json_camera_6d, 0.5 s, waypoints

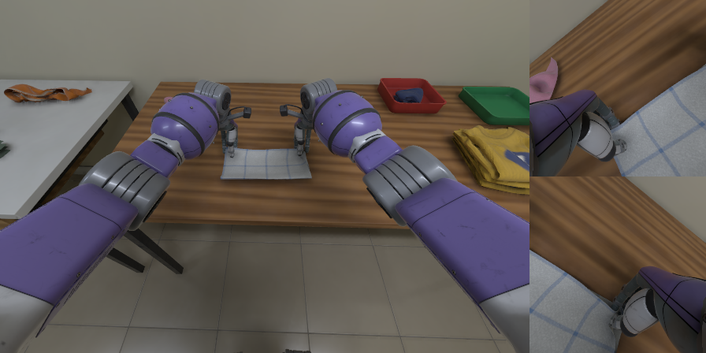R 115 -84 685, -1 85 53, 3 -53 85, 1, tips 14 41 123, 22 57 125, 4 58 125, -12 56 121. L -108 -80 683, -1 85 53, -2 53 -85, 5, tips 15 -39 123, 21 -60 126, 3 -58 125, -13 -56 121. Base. Head 0 52. Camera 507, 0 -62 -78
{"right": {"position": [0.115, -0.084, 0.685], "rotation": [-1.000, -0.021, 0.018, 0.026, -0.533, 0.846], "gripper": 0.001, "thumb": [0.014, 0.041, 0.123], "index": [0.022, 0.057, 0.125], "middle": [0.004, 0.058, 0.125], "ring": [-0.012, 0.056, 0.121]}, "left": {"position": [-0.108, -0.080, 0.683], "rotation": [1.000, 0.018, -0.014, -0.022, 0.530, -0.848], "gripper": 0.005, "thumb": [0.015, -0.039, 0.123], "index": [0.021, -0.060, 0.126], "middle": [0.003, -0.058, 0.125], "ring": [-0.013, -0.056, 0.121]}, "base": [0.000, 0.000, 0.000], "head": [0.000, 0.902]}

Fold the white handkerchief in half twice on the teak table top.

{"right": {"position": [0.115, -0.089, 0.689], "rotation": [-1.000, -0.022, 0.017, 0.027, -0.666, 0.745], "gripper": 0.022, "thumb": [0.015, 0.028, 0.125], "index": [0.021, 0.065, 0.125], "middle": [0.004, 0.066, 0.125], "ring": [-0.012, 0.066, 0.122]}, "left": {"position": [-0.108, -0.086, 0.685], "rotation": [1.000, 0.021, -0.010, -0.021, 0.667, -0.745], "gripper": 0.020, "thumb": [0.015, -0.029, 0.124], "index": [0.021, -0.065, 0.125], "middle": [0.004, -0.065, 0.125], "ring": [-0.013, -0.066, 0.122]}, "base": [0.001, 0.000, 0.000], "head": [-0.002, 0.902]}
